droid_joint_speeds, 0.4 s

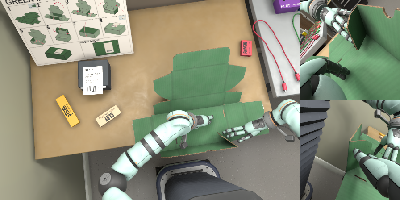R joints 19 40 -23 99 117 -101 -17, 346 -178 835, -32 11 -94, 12 99 7, 25, tips 47 87 62, 22 120 81, 3 129 85. L joints 46 30 -56 92 84 -65 -9, 422 -2 833, 1 -2 -100, -13 99 -2, 81, tips 14 6 103, 18 -89 104, 4 -89 105. Torso joints 292. Base. Camera 354 203 1810, 20 -3 -98, -15 -99 0

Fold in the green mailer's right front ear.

[0.09, 0.14, 0.19, -0.15, 0.06, -0.17, -0.23, 0.69, 0.000, 0.000, 0.000, 0.002, 0.002, 0.000, 0.002, 0.000, 0.003, 0.00, 0.00, 0.00, 0.00, 0.00, 0.00, 0.00, 0.00, 0.000, 0.000, 0.000, 0.000, 0.000, 0.000, -0.001, -0.003, 0.000, 0.000, 0.000, 0.000, 0.000]
